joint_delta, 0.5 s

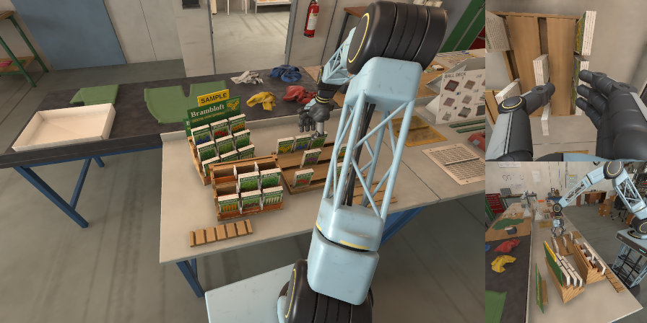R joints 34 37 6 91 -2 48 -25, 707 -360 193, 7 0 -100, 100 -6 7, 41, tips 0 -33 176, 30 31 178, 0 31 178, -30 31 178. Torso joints 507. Base. Camera 17 180 859, 66 -19 -73, -28 -96 0

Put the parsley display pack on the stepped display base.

R533597497351497549450501t500499499i500500500m500500500r500500500 B500500500
